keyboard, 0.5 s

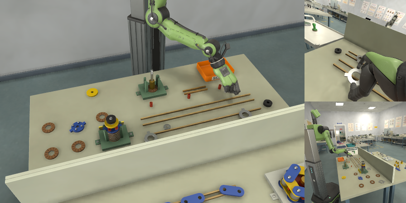R 352 903 939, 24 97 8, 42 -3 -91, 30, tips 16 16 108, 16 78 108, 6 44 64, -10 42 57. Base. Camera 1749, -1 72 69, 100 1 0

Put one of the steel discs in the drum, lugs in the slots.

> a107 r25 s40 k4 e4 j2 x15
